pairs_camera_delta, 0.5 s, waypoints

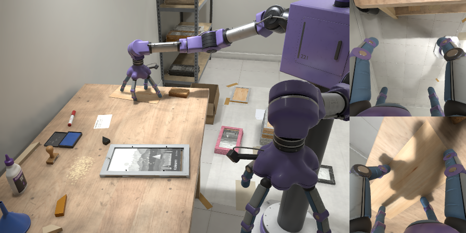R -202 -140 1793, 1 85 53, -34 50 -79, 124, tips 0 -74 179, 124 0 174, 0 69 179, -121 0 175. L 244 211 705, 9 86 50, -55 -38 74, 195, tips 0 110 179, 110 0 179, 0 -110 179, -110 0 179. Camera 855, -4 -84 -54

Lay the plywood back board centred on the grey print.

R: position x=+2 y=-19 z=-26 rotation rx=-0.1 ry=-0.4 rz=-0.3 grip=-15 thumb thumb_x=+0 thumb_y=+15 thumb_z=-1 index index_x=-2 index_y=+0 index_z=+1 middle middle_x=+0 middle_y=-21 middle_z=-4 ring ring_x=+0 ring_y=+0 ring_z=+0 | L: position x=+0 y=+0 z=+0
